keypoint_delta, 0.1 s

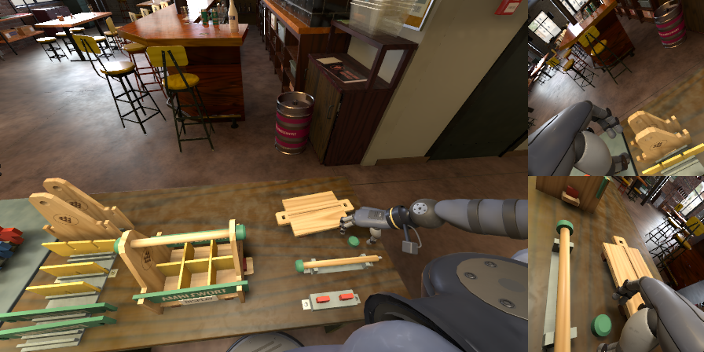R 309 608 316, 0 100 0, -85 0 52, 68, tips 15 5 124, 24 89 125, 7 89 125, -10 41 66, -21 39 60. L -583 292 275, 0 100 0, 12 0 -99, 30, tips 15 -25 124, 24 -70 125, 7 -69 125, -10 -40 66, -22 -39 60. Base. Camera 658, 0 72 70, 100 0 0

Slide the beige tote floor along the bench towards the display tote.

R503490523497500486503501510t500498500i500501500m500501500l499500499 L500500500500500496499500505t500500500i500500500m500500500r500500499l500500500
